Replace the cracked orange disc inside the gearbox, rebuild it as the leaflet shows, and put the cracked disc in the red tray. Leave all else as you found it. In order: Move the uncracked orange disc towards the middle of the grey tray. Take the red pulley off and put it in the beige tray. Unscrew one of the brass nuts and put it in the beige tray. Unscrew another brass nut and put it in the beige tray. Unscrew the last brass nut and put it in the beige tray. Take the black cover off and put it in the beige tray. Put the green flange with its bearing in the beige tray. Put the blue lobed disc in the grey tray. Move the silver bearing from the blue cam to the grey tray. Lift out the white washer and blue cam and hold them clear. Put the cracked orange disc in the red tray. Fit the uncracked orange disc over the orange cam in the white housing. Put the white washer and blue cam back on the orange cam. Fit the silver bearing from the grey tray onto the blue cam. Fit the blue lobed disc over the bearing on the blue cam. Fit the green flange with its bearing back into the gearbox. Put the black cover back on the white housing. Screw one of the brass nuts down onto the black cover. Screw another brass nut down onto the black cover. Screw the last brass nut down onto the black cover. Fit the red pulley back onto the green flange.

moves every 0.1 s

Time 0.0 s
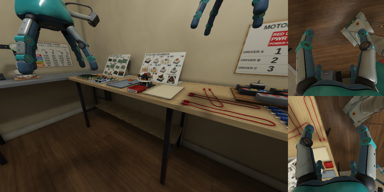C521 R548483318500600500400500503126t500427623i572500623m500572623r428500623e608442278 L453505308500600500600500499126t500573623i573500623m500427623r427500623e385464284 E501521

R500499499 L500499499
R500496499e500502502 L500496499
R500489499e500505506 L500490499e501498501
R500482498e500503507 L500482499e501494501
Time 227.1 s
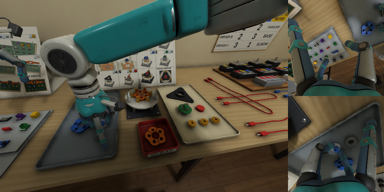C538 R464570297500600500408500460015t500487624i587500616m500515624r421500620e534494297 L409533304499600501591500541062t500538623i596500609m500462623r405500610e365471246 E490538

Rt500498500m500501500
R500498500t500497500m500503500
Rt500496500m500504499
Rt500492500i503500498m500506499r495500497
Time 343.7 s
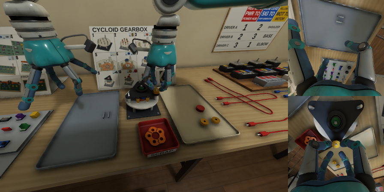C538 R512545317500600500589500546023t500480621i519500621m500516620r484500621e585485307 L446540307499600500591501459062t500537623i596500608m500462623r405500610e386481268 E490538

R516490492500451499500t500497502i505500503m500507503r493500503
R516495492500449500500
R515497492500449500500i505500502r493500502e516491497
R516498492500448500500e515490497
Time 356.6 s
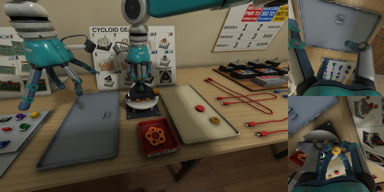C538 R495551336500600500594500533019t500484623i516500623m500517623r484500623e561484308 L446541307499600500591501459062t500537623i596500608m500462623r405500610e386481268 E490538

R499499499500551500500i481501490m501480489r519501489
R499499499500532500500
hold
R499499499500502500500
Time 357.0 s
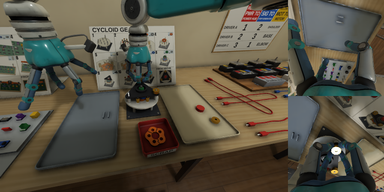C538 R495551336500600500600500495019t500484623i516500623m500517623r484500622e561485307 L446540307499600500591501459062t500537623i596500608m500462623r405500610e386481268 E490538

hold
hold
R500499499500498501500t500510496i485501493m501485493r515501493
R500499499500493500500t500503499i495500498m500495498r505500498
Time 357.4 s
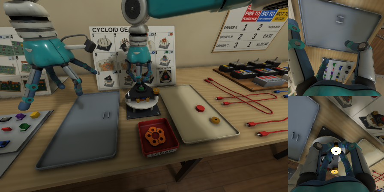C538 R495551336500600500600500495019t500484623i516500623m500517623r484500622e561485307 L446540307499600500591501459062t500537623i596500608m500462623r405500610e386481268 E490538

R499499499501474500500t500499500i501500500m500501500r499500500
R499499499501454500500t500498500i502500500m500502500r498500500e499496501
R500500499500444500500t500497500i503500500m500503500r497500500
R500499500500442499500
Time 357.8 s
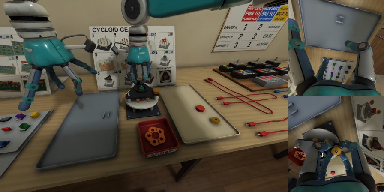C538 R495551336500600500580500560026t500481623i519500623m500520623r481500623e561484307 L446540307499600500591501459062t500537623i596500608m500462623r405500610e386481268 E490538

R501499500500442499500
R501498499500441500500e500495501
R501498499500441500500i501500500
R500498499501441500500t500499500
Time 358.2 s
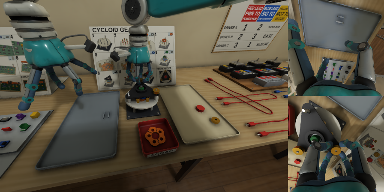C538 R495551336500600500504500600027t500481623i521500624m500521623r480500623e561483308 L446540307499600500591501459062t500537623i596500608m500462623r405500610e386481268 E490538

R500499499501441500500r499500500
R500498499500441499500t500499500e499497500
R500498499500441499500t500499500
R500498499500442500500
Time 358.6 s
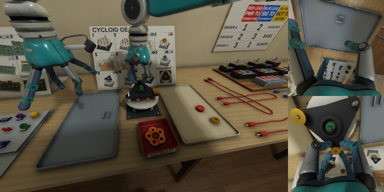C538 R495551336500600500425500566028t500479623i521500624m500521623r479500623e561482308 L446541307499600500591501459062t500537623i596500608m500462623r405500610e386481268 E490538

R501499499500441500500e499496501
R501499499501441500500
R500498500501441499500
R500499499500442499500
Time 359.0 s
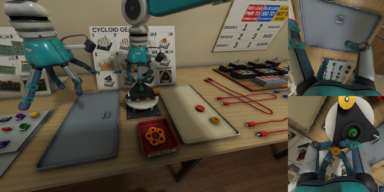C538 R495551336500600500401500483029t500479623i521500624m500521623r479500623e561481308 L446540307499600500591501459062t500537623i596500608m500462623r405500610e386481268 E490538

R500498499500441500500e500498500
R501499499500441500500
R500498499501441500500
R500499499501441500500e499498501
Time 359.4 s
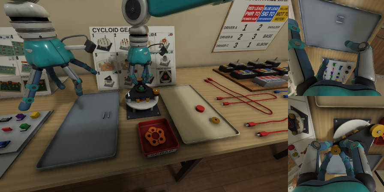C538 R495551336500600500442500419029t500479623i521500624m500521623r479500623e561481308 L446541307499600500591501459062t500537623i596500608m500462623r405500610e386481268 E490538

R500499499501441499500
R501498499501441499500
R501498499500442500500
R501499499500442500500e501498500
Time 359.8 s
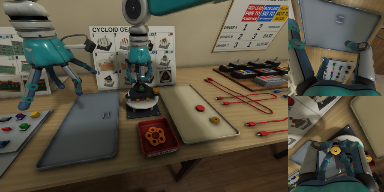C538 R495551336500600500537500407029t500479623i521500624m500521623r479500623e561480308 L446540307499600500591501459062t500537623i596500608m500462623r405500610e386481268 E490538

R500499499500441499500
R500498499501445499500
R500498499500466500500
R501498500500488500500
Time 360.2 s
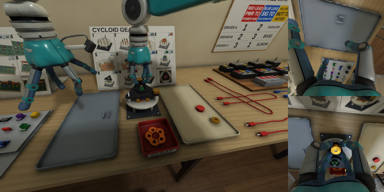C538 R495551336500600500585500447029t500479623i521500624m500521623r479500623e561480308 L446541307499600500591501459062t500537623i596500608m500462623r405500610e386481268 E490538

hold
R500499499
Rt500504500i495500500m500495500r504500500
R500499499500501500500t500505500i494500500r505500500
R500498499500506500500t500505500i494500500m500495500
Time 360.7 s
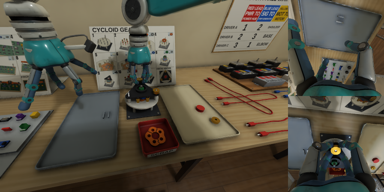C538 R495551336500600500584500446023t500482624i518500624m500518624r482500623e561480308 L446541307499600500591501459062t500537623i596500608m500462623r405500610e386481268 E490538

R500498499500524501500t500500499i498500499m500494500r505500500
R500499499500542501500t500504498i494500497m500495498r504500498e501498500
R500499499500551500500t500509496i486500493m500488494r511500494
R500499499500554500500t500514493i480500489m500482489r517500490
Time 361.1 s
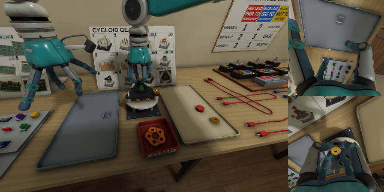C538 R495552336500600501536500407020t500483623i517500623m500516623r483500623e561480308 L446541307499600500591501459062t500537623i596500608m500462623r405500610e386481268 E490538

R500498499500554501500t500511495i484500492m500486492r514500493
R501498499500554501500r513500494
R501498499500555500500i485500493m500487493e500500500
R500498499499555500500
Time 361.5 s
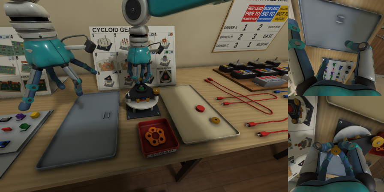C538 R495551336500600501457501410020t500483623i516500623m500516623r483500623e561481308 L446541307499600500591501459062t500537623i596500608m500462623r405500610e386481268 E490538

R500498499499555500500m500485492r515500492
R501498499500555500500t500510496m500486493r514500493e500499500
R501498499500555500500
R501498499500555501500t500510495i485500492m500485492
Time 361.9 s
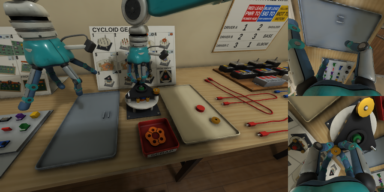C538 R495551336500600500404500471019t500483623i516500623m500516623r483500623e561481308 L446540307499600500591501459062t500537623i596500608m500462623r405500610e386481268 E490538

R501498499500555501500t500512494i483500491m500483491r517500491
R501498499500555500500t500513493i481500490m500481490r518500490e500500500
R501498499500555500500i480500489m500480489r519500489
R501498499500555501500
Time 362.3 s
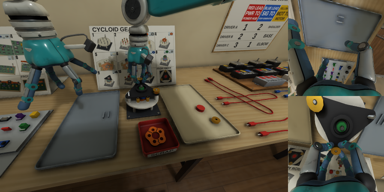C538 R495551336500600501409500542019t500484623i516500623m500516623r484500623e561481308 L446540307499600500591501459062t500537623i596500608m500462623r405500610e386481268 E490538

R501498499500554501500t500511495i483500491m500483491r516500492
R501498499500555500500t500512494i481500490m500481490r518500491e499500500
R500498499500555500500t500513493i480500489m500480488r519500490
R500498498500555501500m500480489
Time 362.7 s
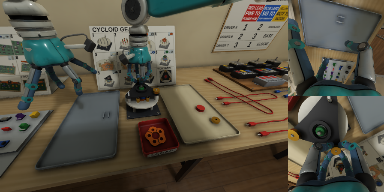C538 R495551336500600501479499598019t500484623i516500623m500516623r484500623e561482308 L446540307499600500591501459062t500537623i596500608m500462623r405500610e386480268 E490538

R501498498500555501500t500511495i482500491m500483491r516500492
R501498499500555501500t500509495i484500492m500485492r514500493e501500500
R500498499500554500500t500511495i482500491m500483491r516500492
R500498498500555500500t500513494i480500490m500481490r517500491
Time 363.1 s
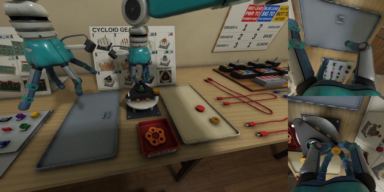C538 R495552336500600501558499581019t500483623i516500623m500516623r484500623e561483308 L446540307499600500591501459062t500537623i596500608m500462623r405500610e386481268 E490538

R500498498500555501500t500511495i482500491m500483491r516500492
R500498499500554501500t500509496i485500493m500486493r513500494e500502500
R500498499500554501500t500511494i483500491m500484491r515500492
R500498498500551501500t500509496i485500493m500486493r513500494
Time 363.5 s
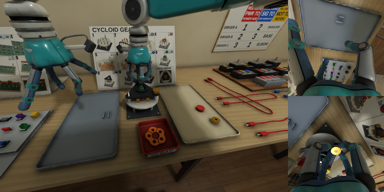C538 R495552336500600501597500523019t500483623i516500623m500516623r484500623e561485307 L446541307499600500591501459062t500537623i596500608m500462623r405500610e386481268 E490538

R500498499500532500500
Rt500510495i484500492m500485492r514500493
R500498499500502500500i485500492m500486493r513500493
hold
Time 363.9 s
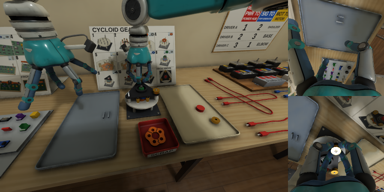C538 R495552336500600500600500494019t500483623i516500623m500516623r484500623e561486307 L446540307499600500591501459062t500537623i596500608m500462623r405500610e386481268 E490538

Rt500507497i488500495m500489495r510500496
R500498498500498500500t500502499i496500499m500496499r504500499
R500498498500493500500t500499500i501500500m500501500r499500500
R500498499500475500500t500498500i502500500m500502500r498500500
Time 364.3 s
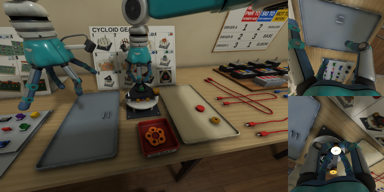C538 R495551336500600500600500504023t500482623i518500624m500518624r482500623e562486307 L446540307499600500591501459062t500537623i596500608m500462623r405500610e386481268 E490538

R500498499500455500500t500497500i503500500m500503500r497500500e499495501
R500499499501445499500t500497500r497500500
R500498499501442499500t500498500r498500500
R500499499500441499500i502500499m500501500
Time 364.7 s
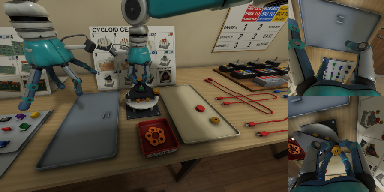C538 R495551336500600501565499576028t500479623i521500624m500520624r480500623e561484308 L446540307499600500591501459062t500537623i596500608m500462623r405500610e386481268 E490538

R501499500500442500500i501500499r499500500e500496501
R501499499500441500500
R500498499500441500500m500501500
R500498499500442499500
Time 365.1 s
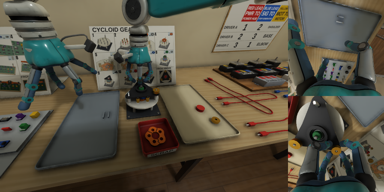C538 R495551336500600500493500600028t500479623i521500623m500521624r479500623e561483308 L446540307499600500591501459062t500537623i596500608m500462623r405500610e386481268 E490538

R500498499501442499500e500496500
R500498499501441500500
R500499499500441500500
R501499499500441499500e500498500
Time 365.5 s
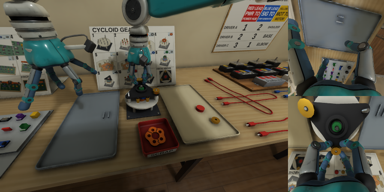C538 R495552336500600501418499558029t500479623i521500623m500521624r479500623e561482308 L446540307499600500591501459062t500537623i596500608m500462623r405500610e386481268 E490538

R500498499500441499500
R500498500500441500500
R500499499500441500500e500498500
R501499499501441500500
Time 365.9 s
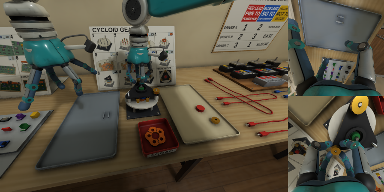C538 R495551336500600500408500462029t500479623i521500623m500521624r479500623e561481308 L446541307499600500591501459062t500537623i596500608m500462623r405500610e386481268 E490538

R500498499501442499500
R500499499501441499500e499497500
R500498499500441500500
R500498499500441500500
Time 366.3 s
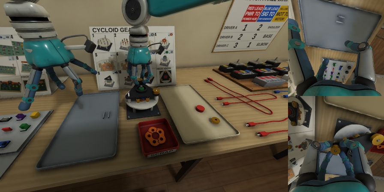C538 R495552336500600500471500404029t500479623i521500623m500521624r479500623e561481308 L446541307499600500591501459062t500537623i596500608m500462623r405500610e386481268 E490538

R501499500501441499500
R500499500501441499500e499497500
R500498499500441500500
R500498499500441500500
